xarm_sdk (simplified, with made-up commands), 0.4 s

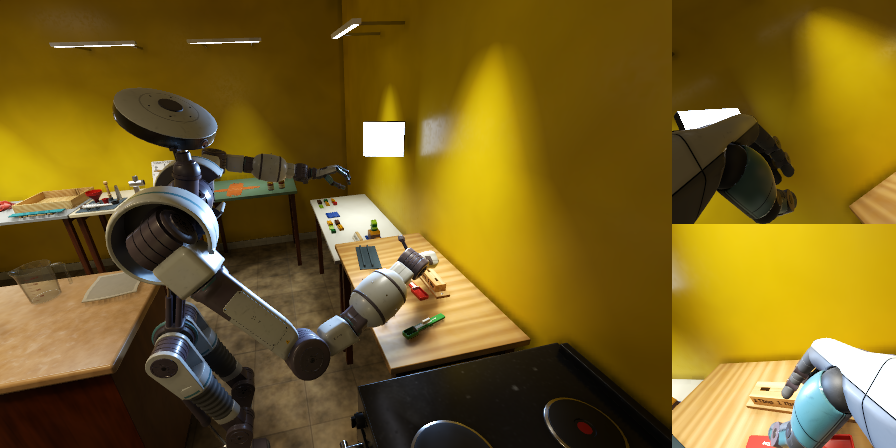R 827 63 125, -3 76 -65, 100 4 -1, 22, tips 21 29 153, 22 87 155, 9 54 93. L 691 668 304, 70 -13 -70, -69 12 -71, 18, tips 21 -39 154, 33 -77 155, 9 -77 154. Base. Camera 296 -957 818, 18 89 -41, 97 -22 -5
right.set_servo_cartesian([827.2, 62.6, 125.0, -179.1, -49.7, 91.5])
right.set_gripper_position(154)
right.move_thumb(21.5, 28.8, 152.9)
right.move_index(22.2, 87.3, 155.0)
right.move_middle(9.0, 54.3, 92.7)
left.set_servo_cartesian([690.6, 667.8, 303.9, -134.5, 0.0, -100.2])
left.set_gripper_position(129)
left.move_thumb(20.9, -38.8, 153.7)
left.move_index(33.4, -77.1, 154.9)
left.move_middle(8.9, -77.3, 154.1)
base.move(0.0, 0.0, 0.0)

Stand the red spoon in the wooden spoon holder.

right.set_servo_cartesian([823.7, 72.8, 116.4, -178.7, -48.2, 92.7])
right.move_thumb(21.8, 29.0, 153.0)
right.move_index(22.3, 87.4, 154.6)
right.move_middle(9.0, 54.3, 92.8)
left.set_servo_cartesian([690.5, 667.4, 303.9, -134.5, 0.0, -100.2])
left.set_gripper_position(132)
left.move_index(33.3, -77.0, 154.9)
left.move_middle(8.9, -77.2, 154.2)
